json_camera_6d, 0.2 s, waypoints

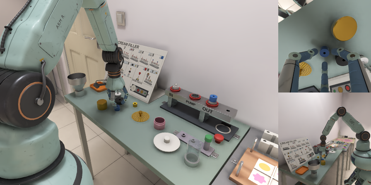R -114 53 904, 1 88 48, 18 -47 86, 42, tips 0 -29 147, 25 15 147, -25 15 146. Base. Camera 519, 0 -88 -48
{"arm": {"position": [-0.114, 0.053, 0.904], "rotation": [-0.983, -0.078, 0.168, 0.185, -0.473, 0.862], "gripper": 0.042, "thumb": [0.000, -0.029, 0.147], "index": [0.025, 0.015, 0.147], "middle": [-0.025, 0.015, 0.146]}, "base": [0.000, 0.000, 0.000]}

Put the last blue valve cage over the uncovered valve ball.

{"arm": {"position": [-0.114, 0.065, 0.910], "rotation": [-0.983, -0.078, 0.168, 0.184, -0.474, 0.861], "gripper": 0.036, "thumb": [0.000, -0.024, 0.147], "index": [0.021, 0.012, 0.147], "middle": [-0.021, 0.012, 0.146]}, "base": [0.000, 0.000, 0.000]}
